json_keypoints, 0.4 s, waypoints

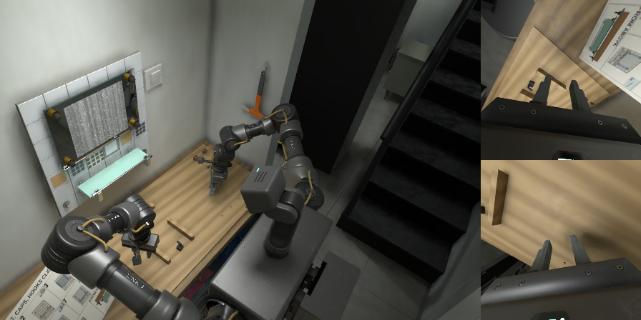R 488 -369 98, 6 24 -97, 58 -80 -16, 37. L 467 75 186, 8 -8 -99, 91 42 4, 36. Base. Camera -57 506 1315, 31 -64 -70, -84 -54 12
{"right": {"points": [480.0, -397.8, 214.6, 471.2, -346.2, 102.9, 504.2, -391.7, 93.8]}, "left": {"points": [457.3, 84.0, 305.0, 492.4, 86.5, 186.9, 441.7, 63.2, 184.6]}, "base": [0.0, 0.0, 0.000]}

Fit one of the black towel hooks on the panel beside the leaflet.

{"right": {"points": [487.7, -451.7, 217.6, 491.3, -406.8, 102.6, 509.0, -462.3, 96.4]}, "left": {"points": [467.0, 43.5, 285.3, 488.1, 53.9, 164.3, 446.4, 16.6, 166.8]}}
